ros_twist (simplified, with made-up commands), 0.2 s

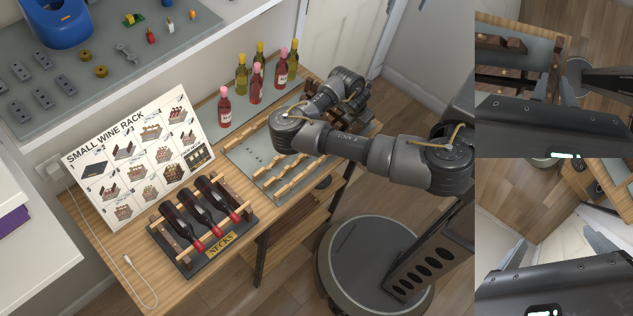R 431 -420 291, 0 0 -100, 68 74 0, 110. L 349 -32 108, -8 -43 -90, -99 17 0, 24. Base. Camera 135 903 1216, 34 -42 -84, -78 -62 0

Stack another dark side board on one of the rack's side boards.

right_twist: {linear: {x: 0.000, y: 0.000, z: 0.000}, angular: {x: 0.00, y: 0.00, z: 0.00}}
right_gripper: {position: 0.110}
left_twist: {linear: {x: -0.002, y: 0.002, z: -0.091}, angular: {x: 0.00, y: 0.00, z: -0.05}}
left_gripper: {position: 0.024}
cmd_vel: {linear: {x: 0.000, y: 0.000}, angular: {z: 0.00}}
